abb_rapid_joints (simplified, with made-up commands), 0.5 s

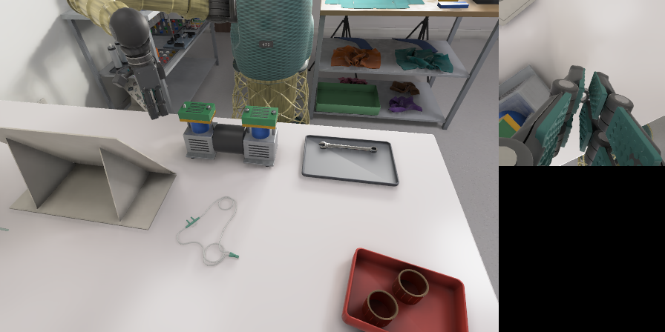R joints 117 51 70 102 106 88 -78, 743 -273 143, 0 0 -100, -81 -59 0, 8. Torso joints 433. Base. Camera 1403 111 603, -69 -13 -71, -13 99 -5
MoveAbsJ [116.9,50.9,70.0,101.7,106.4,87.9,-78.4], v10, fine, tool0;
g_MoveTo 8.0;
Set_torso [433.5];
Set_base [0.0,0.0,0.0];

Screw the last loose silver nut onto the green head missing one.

MoveAbsJ [115.2,44.4,77.4,97.4,108.2,92.8,-130.4], v200, fine, tool0;
g_MoveTo 0.1;
Set_torso [434.7];
